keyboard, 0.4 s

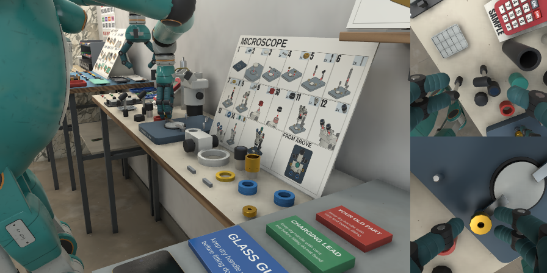R -120 252 1022, 1 100 -1, -14 -1 -99, 32, tips 0 -25 145, 12 25 147, -12 25 146. L -240 133 1233, 0 100 0, 100 0 -2, 57, tips 0 38 136, 12 -37 137, -12 -37 137. Base. Camera 305, 0 31 95, 100 0 0

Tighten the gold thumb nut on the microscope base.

R> a3 s1 q49 j1
